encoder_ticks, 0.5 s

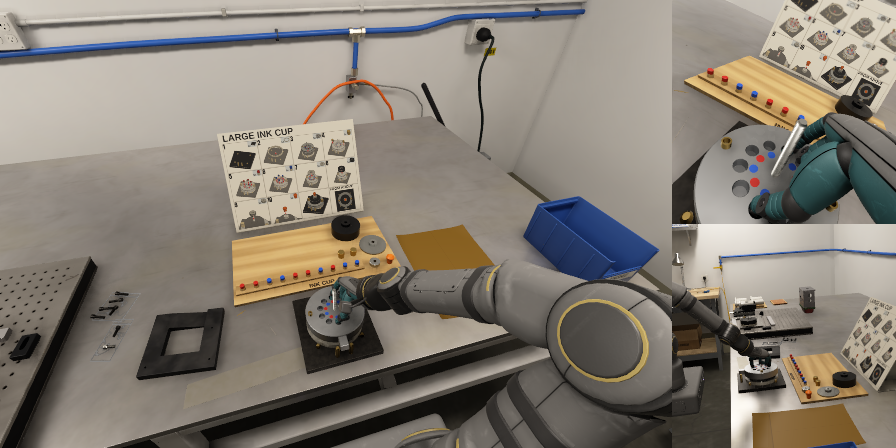R joints 99 25 89 141 36 7 -43, 415 26 68, 0 40 -91, 100 -2 -1, 31, tips 13 9 105, 12 68 105, 6 38 53. Torso joints 579. Base. Camera 21 135 661, 73 -21 -65, -27 -96 0
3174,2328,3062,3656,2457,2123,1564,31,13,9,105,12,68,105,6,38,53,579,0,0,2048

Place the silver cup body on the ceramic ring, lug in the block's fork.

3164,2334,3051,3657,2454,2117,1560,16,17,43,95,16,35,95,6,38,53,580,0,0,2048
